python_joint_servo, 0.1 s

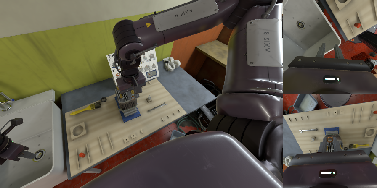R joints 129 37 -119 120 -71 24 -8, 408 -141 1089, 0 0 -100, 4 100 0, 21. L joints 112 69 -125 108 -77 3 -95, 417 365 972, -4 3 -100, -67 -75 0, 30. Torso joints 795. Base. Head -28 52. Camera 121 -34 1499, 54 -29 -79, -47 -88 0
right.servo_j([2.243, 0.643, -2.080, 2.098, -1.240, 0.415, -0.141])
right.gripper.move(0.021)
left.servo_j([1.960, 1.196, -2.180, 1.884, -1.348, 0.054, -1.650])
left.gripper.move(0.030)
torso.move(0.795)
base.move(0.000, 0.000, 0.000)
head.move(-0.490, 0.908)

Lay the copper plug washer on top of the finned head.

right.servo_j([2.190, 0.545, -2.129, 1.879, -1.216, 0.432, -0.262])
right.gripper.move(0.000)
left.servo_j([1.959, 1.197, -2.181, 1.885, -1.346, 0.053, -1.650])
torso.move(0.796)
